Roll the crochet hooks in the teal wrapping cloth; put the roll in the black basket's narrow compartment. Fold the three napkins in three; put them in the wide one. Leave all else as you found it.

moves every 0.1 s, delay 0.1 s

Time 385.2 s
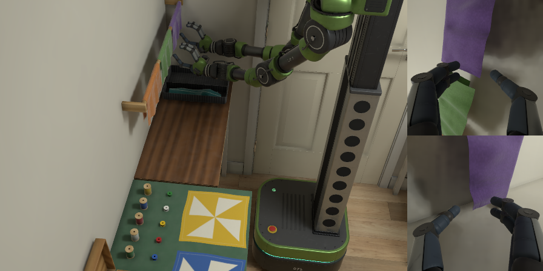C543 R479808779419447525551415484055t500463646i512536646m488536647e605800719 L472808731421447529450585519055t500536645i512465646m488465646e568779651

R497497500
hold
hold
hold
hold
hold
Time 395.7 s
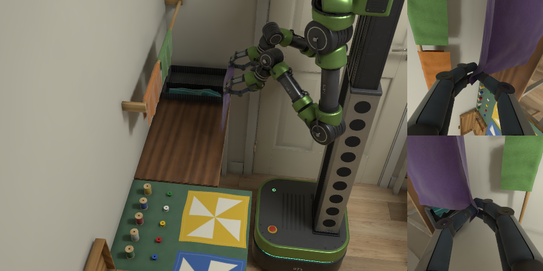C543 R535806697414549513452413507000t500496646i512504647m488505648e647797722 L528806648414550513549587493000t500504646i512495648m488495648e620798583

R511510473 L512510472500499497500
R509507479500499498500 L510508478
R507505485500499498500 L507505484500499498500
R504503491 L504503491
L502501496
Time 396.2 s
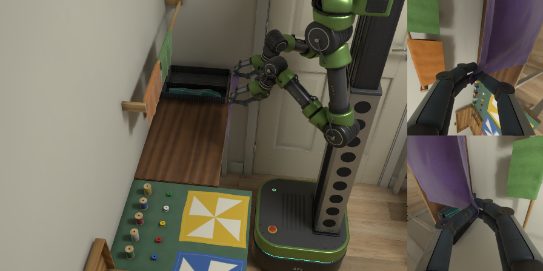C543 R538810687416552512448415507000t500496646i512504647m488505648e644797725 L532809639416553512552585493000t500504646i512495648m488495648e628796578

hold
hold
hold
hold
hold
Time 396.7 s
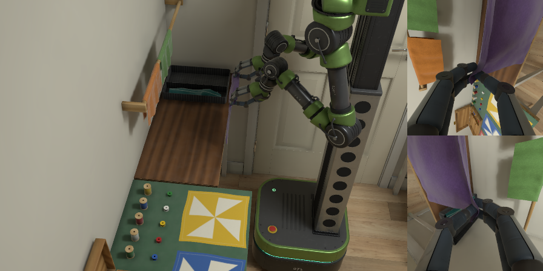C543 R539810687416553512448415507000t500496646i512504647m488505648e643797725 L532809638416553512553585493000t500504646i512495648m488495648e628795577

R501500501 L500501501
hold
hold
R500500500
hold
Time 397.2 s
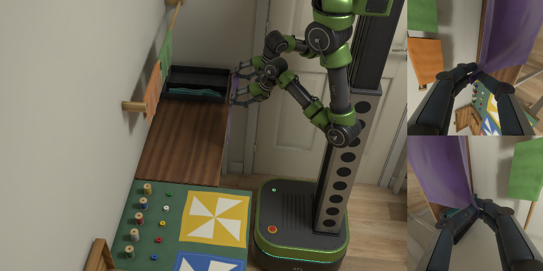C543 R539810687416553512448415507000t500496646i512504647m488505648e644797725 L532810638416553512553585493000t500504646i512495648m488495648e628795578

hold
hold
hold
hold
hold
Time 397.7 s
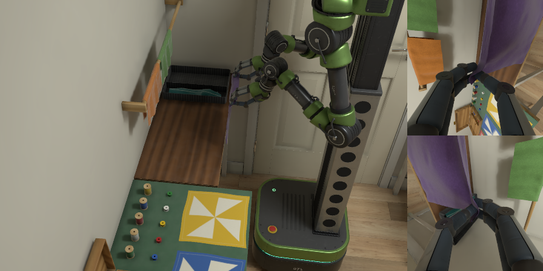C543 R539810687416553512448415507000t500496646i512504647m488505648e644797725 L532810638416553512553585493000t500504646i512495648m488495648e628795578

hold
hold
hold
hold
hold
